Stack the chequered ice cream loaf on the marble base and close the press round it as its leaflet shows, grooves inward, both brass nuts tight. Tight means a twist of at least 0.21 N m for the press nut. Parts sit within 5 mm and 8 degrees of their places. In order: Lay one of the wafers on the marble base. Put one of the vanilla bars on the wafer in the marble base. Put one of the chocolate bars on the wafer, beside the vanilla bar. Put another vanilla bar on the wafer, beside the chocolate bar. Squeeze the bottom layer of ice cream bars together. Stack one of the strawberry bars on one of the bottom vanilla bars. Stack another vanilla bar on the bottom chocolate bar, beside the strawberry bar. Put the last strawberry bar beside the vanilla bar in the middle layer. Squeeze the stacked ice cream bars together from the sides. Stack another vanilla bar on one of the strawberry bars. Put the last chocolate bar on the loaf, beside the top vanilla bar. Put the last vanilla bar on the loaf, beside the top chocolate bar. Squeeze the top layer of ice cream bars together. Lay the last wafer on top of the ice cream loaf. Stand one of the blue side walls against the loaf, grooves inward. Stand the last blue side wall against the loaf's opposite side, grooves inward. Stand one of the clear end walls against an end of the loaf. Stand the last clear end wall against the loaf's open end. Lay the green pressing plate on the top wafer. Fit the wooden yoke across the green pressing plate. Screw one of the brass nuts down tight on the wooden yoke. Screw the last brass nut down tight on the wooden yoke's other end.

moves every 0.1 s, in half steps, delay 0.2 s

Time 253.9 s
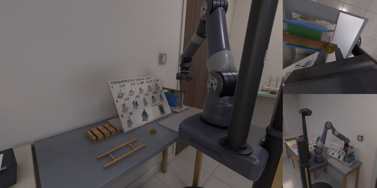C515 R581556488500600500582500443029e589442425

R502500498500610500500
R500500498500610500500
R500500498500612500500
R500500498500614498500
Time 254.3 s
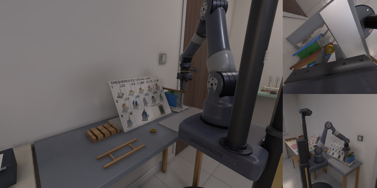C515 R581556488500600500515500401030e589442425

R502500498498612498500
R500500498500610500500
R500500500500604500500
R500498500500564500500
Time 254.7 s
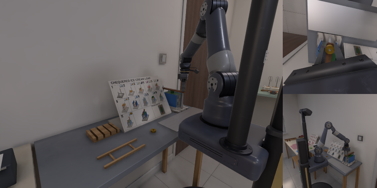C515 R581556488500600500444500417029e589442425

R500498500500524500500
hold
hold
R500498498500502500510
